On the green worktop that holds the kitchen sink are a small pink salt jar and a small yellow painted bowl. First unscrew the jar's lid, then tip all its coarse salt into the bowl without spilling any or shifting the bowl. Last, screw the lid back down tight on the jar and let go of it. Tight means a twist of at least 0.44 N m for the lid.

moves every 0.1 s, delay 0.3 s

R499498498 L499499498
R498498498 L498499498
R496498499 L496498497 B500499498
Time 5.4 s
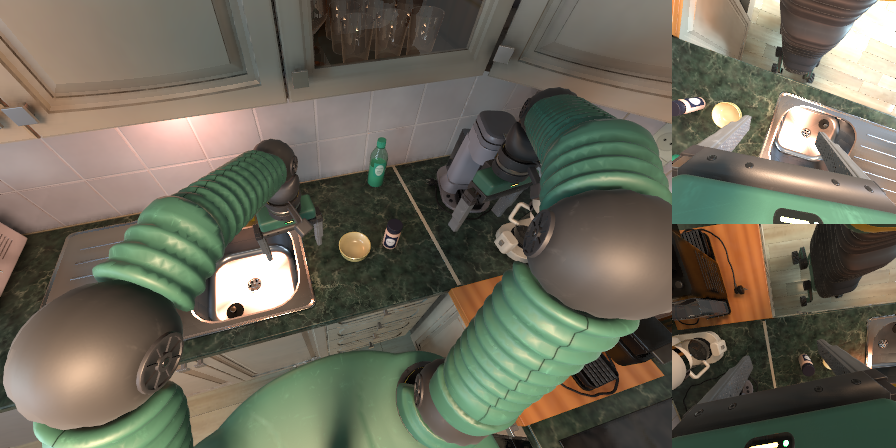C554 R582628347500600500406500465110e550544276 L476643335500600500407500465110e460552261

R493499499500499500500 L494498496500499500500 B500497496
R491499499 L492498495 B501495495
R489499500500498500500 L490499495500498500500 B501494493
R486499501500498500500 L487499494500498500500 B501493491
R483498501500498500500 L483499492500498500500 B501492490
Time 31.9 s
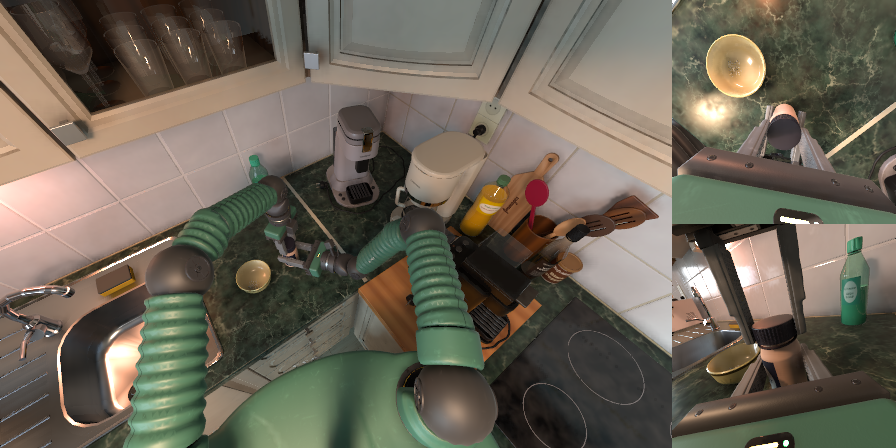C554 R455705370407517532532500595052e548622335 L461694367501600500543500590050e440598296

L499499498500509500500
L499499497500506500500
hold
hold
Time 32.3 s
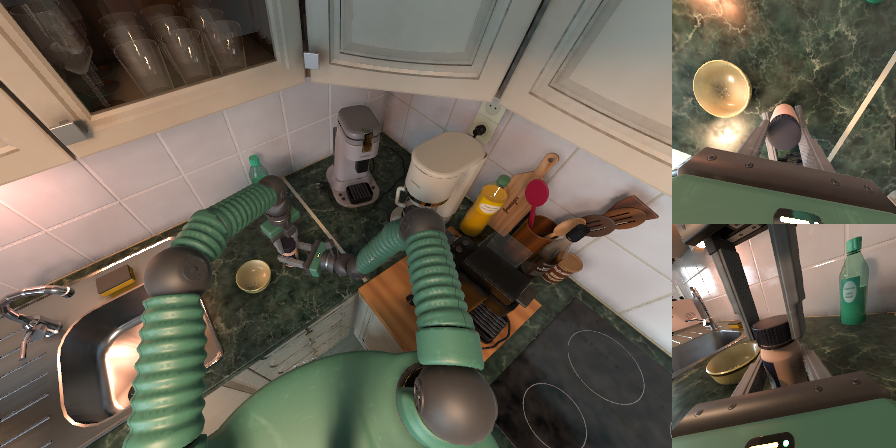C554 R455705370407517533534500594052e548622335 L461694367501600500569500572050e439599296

R499499499500500500500 L499499499500500500500
hold
hold
hold
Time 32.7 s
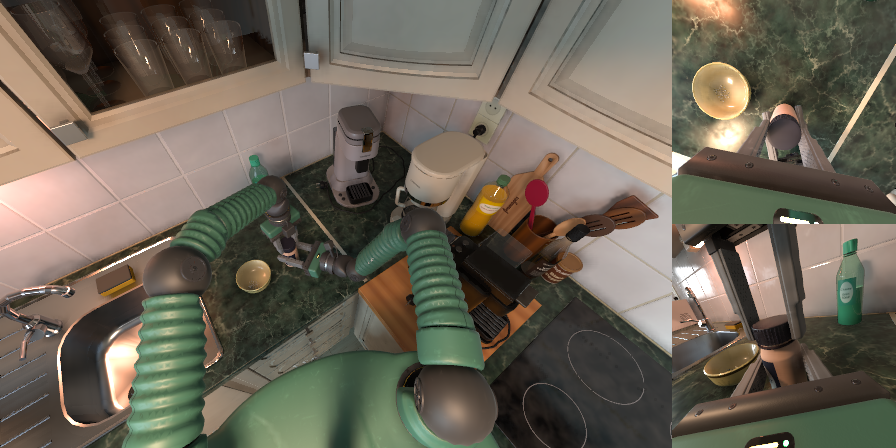C554 R455705370408517535536499593052e548622335 L461694367501600500571499571050e439599296

R499498499500500500500
hold
hold
hold
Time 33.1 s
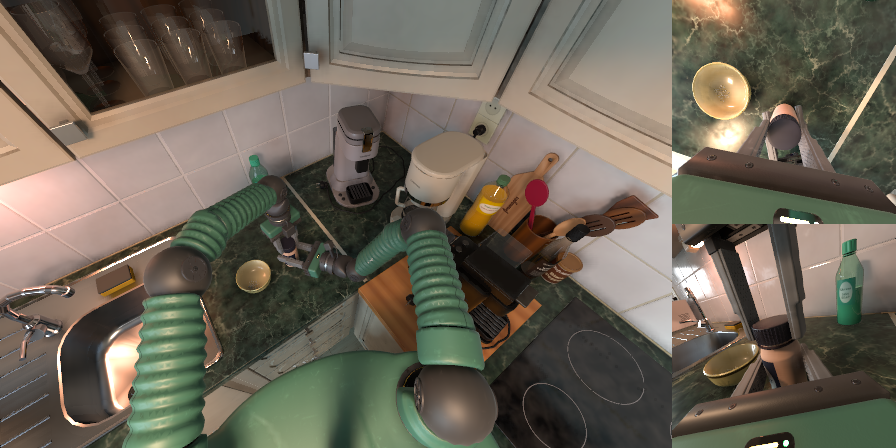C554 R455705370408517536536500593052e548622335 L461694367501600500571500571050e439599296

R499498499500500500530 L499499498500500500527
hold
hold
L500498499
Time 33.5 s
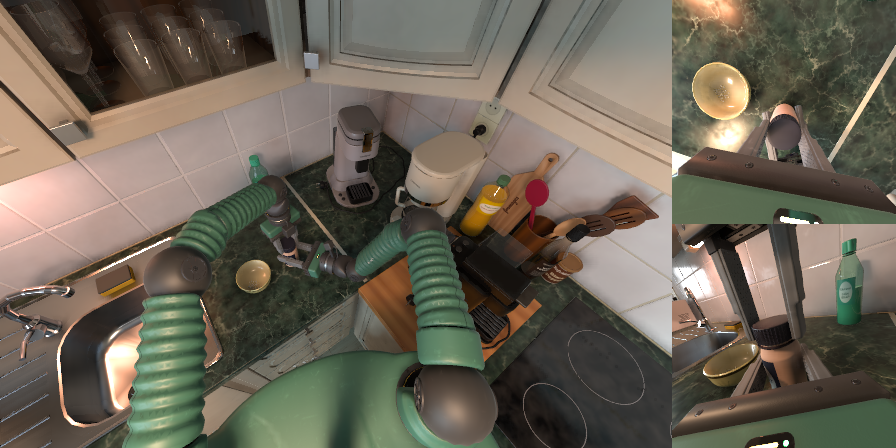C554 R455705370408518536536500593052e548622335 L461694367501600500571500571050e439599296

R500499498
hold
R500499499500500500521 L500498498500500500533
R502497498500499500500 L499496498500501500500
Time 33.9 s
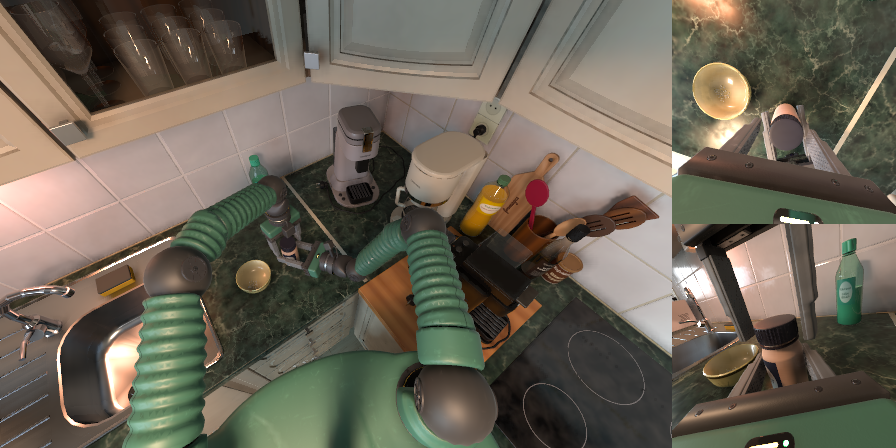C555 R455705370408518536536500593065e548622335 L461694367501600500571500571077e439599296

R507497495500497500500 L499491497500503500500
R516494492500496500500 L499480497
R527490489 L500468498
R532486487 L500461498
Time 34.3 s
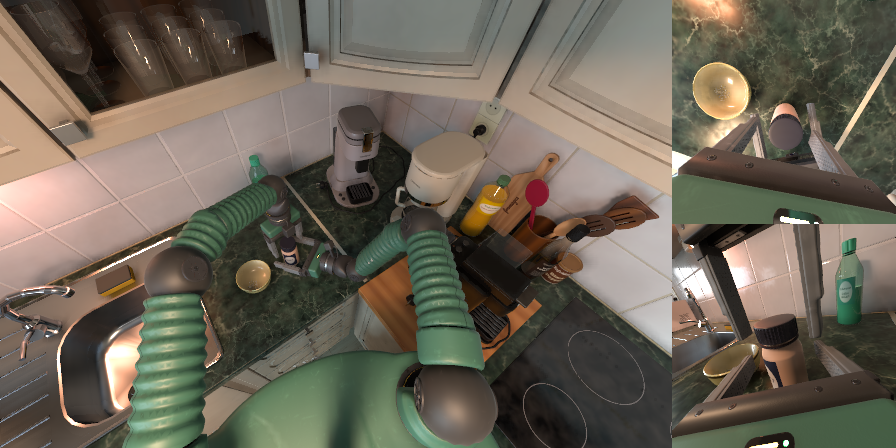C555 R455705370408518535536500593100e548622335 L461693367501600499571500570095e440599296

R531484487 L500461498
R523487490 L499470498
R513491494 L498482499
R505495497 L498492499500501500500
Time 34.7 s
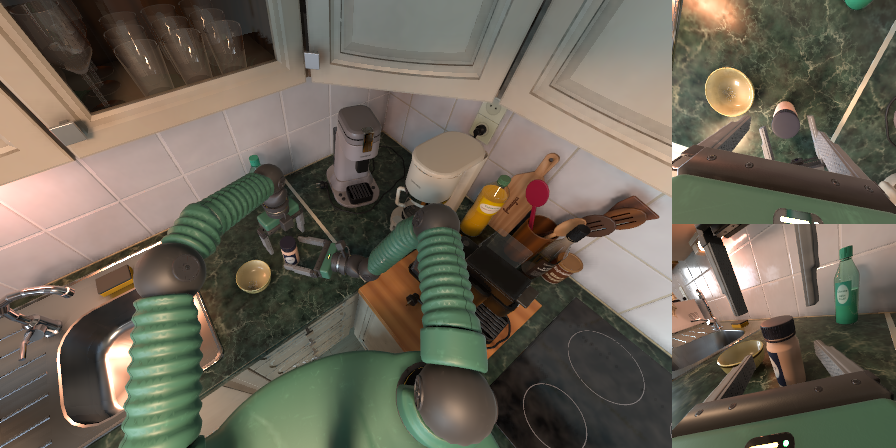C555 R465702366407518532533500594100e555617334 L461683367501600500573500569110e439593294

R501497499 L499497499
L499498498
hold
hold
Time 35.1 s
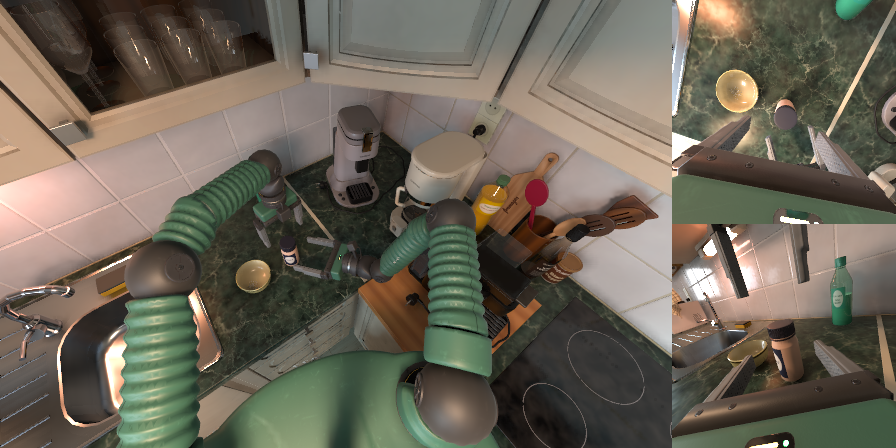C554 R472699364407518532533500595100e559612333 L461674367500600500573500568110e439590293

hold
hold
hold
hold
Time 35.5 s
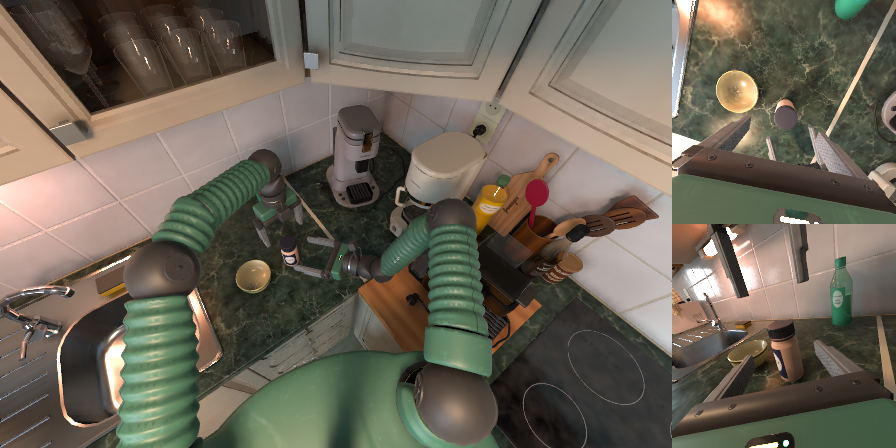C554 R472698364407518532532500595100e560612333 L461674367500600500573500568110e439589293

hold
hold
hold
hold
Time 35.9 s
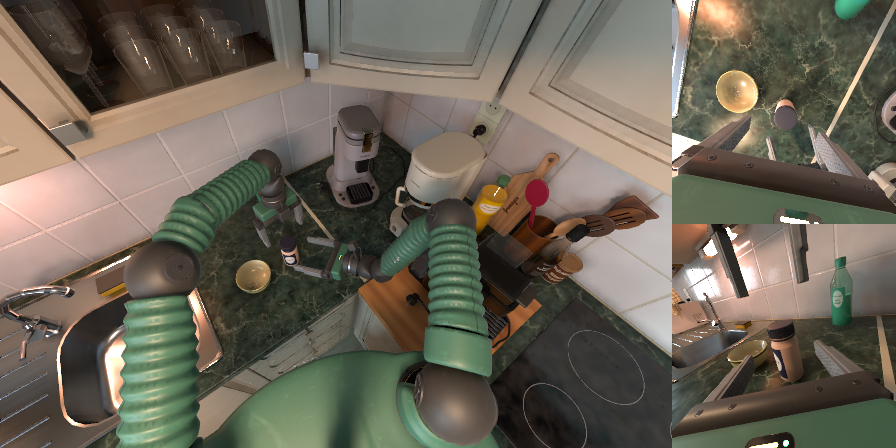C554 R472698364407518532532500595100e560612333 L461674367500600500573500568110e439589293

hold
hold
hold
hold
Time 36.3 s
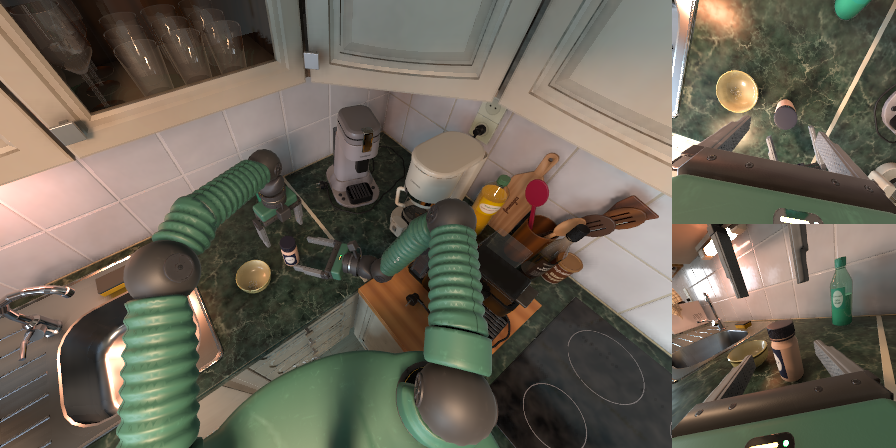C554 R472698364407518532532500595100e560612333 L461674367500600500573500568110e440589293

hold
hold
hold
hold
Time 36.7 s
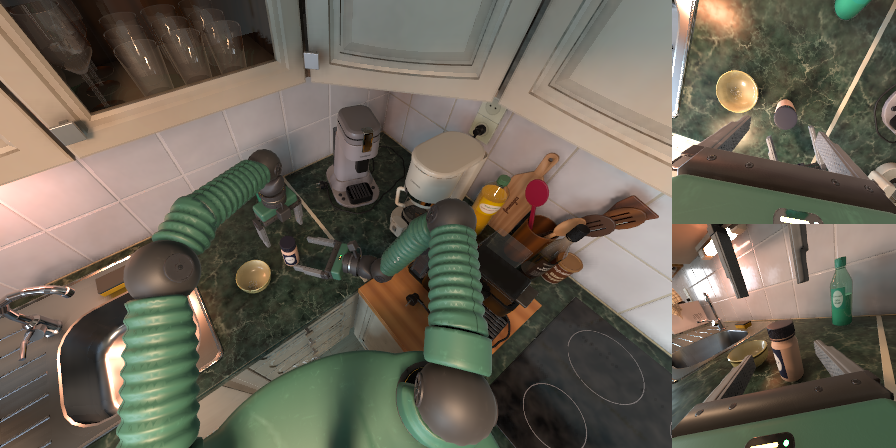C554 R472698364407518532532500595100e560612333 L461674367500600500573500568110e440589293

done
